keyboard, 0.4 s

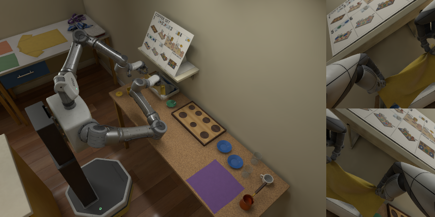R -47 1175 1331, 37 85 37, 68 -52 52, 0, tips 17 42 134, 18 58 135, 7 48 67, -11 46 61. L -150 1175 1472, 46 85 24, -70 52 -49, 0, tips 17 -41 133, 19 -57 134, 7 -48 68, -12 -47 60. Base. Camera 1360, -1 74 68, 100 1 0

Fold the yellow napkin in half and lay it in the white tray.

R> a1 r1 w29 i1 l1 L> a2 w30 l1
